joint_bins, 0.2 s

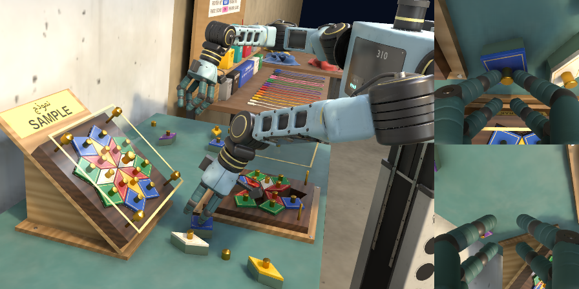R joints 57 81 -56 120 -98 68 99, 476 -291 173, 37 21 -91, -50 87 0, 21, tips 18 -18 131, 19 19 131, -19 18 132, -19 -19 131. L joints 91 35 -114 102 -116 49 142, 525 80 51, 37 -19 -91, 47 88 0, 10, tips 19 13 131, 19 -13 131, -19 -12 131, -19 12 131. Torso joints 714. Base. Camera 741 875 522, -27 -89 -36, -96 25 10

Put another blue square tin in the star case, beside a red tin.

128 128 128 128 128 128 128 46 128 128 128 128 128 128 128 128 128 128 128 128 131 130 129 131 131 131 127 0 128 128 128 128 129 128 128 129 128 128 127 128 128 128 128 128
